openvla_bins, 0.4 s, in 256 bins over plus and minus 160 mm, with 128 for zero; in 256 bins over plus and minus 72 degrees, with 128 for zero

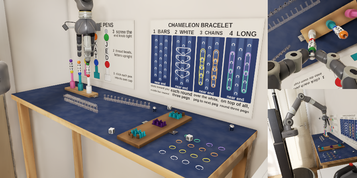R -216 -147 1127, -1 97 26, -26 -25 93, 10, tips 0 -18 176, 30 111 168, 0 15 178, -30 111 168. Base. Camera 336, 0 -97 -26

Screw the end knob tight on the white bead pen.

129 128 128 128 209 150 0 128 128 128 128 121 132 128 128 128 128 121 132 128 128 128
